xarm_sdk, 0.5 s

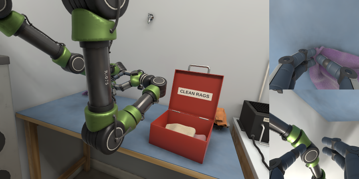R 463 -65 220, -14 96 -24, -71 -27 -65, 32, tips 0 -25 145, 12 24 147, -12 24 146. L 706 116 22, 0 -1 -100, -8 100 -1, 0, tips 0 12 145, 12 -4 146, -12 -2 146. Base. Camera -257 -481 397, 89 38 -25, 41 -91 7
right.set_servo_cartesian([463.1, -65.3, 220.0, -110.5, 46.2, -6.7])
right.set_gripper_position(214)
right.move_thumb(0.0, -24.9, 145.4)
right.move_index(11.5, 24.0, 146.7)
right.move_middle(-11.5, 24.0, 146.3)
left.set_servo_cartesian([705.9, 116.1, 21.9, -179.3, 0.1, -175.6])
left.set_gripper_position(0)
left.move_thumb(0.0, 11.7, 144.7)
left.move_index(11.5, -3.9, 146.3)
left.move_middle(-11.5, -1.9, 146.2)
base.move(0.0, 0.0, 0.0)

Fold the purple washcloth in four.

right.set_servo_cartesian([462.7, -65.3, 220.2, -110.6, 46.1, -6.7])
right.set_gripper_position(215)
right.move_index(11.5, 24.2, 146.6)
right.move_middle(-11.5, 24.1, 146.3)
left.set_servo_cartesian([695.0, 119.9, 55.5, -183.8, -1.7, -182.2])
left.move_thumb(0.0, -12.3, 131.4)
left.move_index(11.5, 15.3, 135.8)
left.move_middle(-11.5, 17.7, 135.8)
base.move(-0.1, 0.1, 0.0)
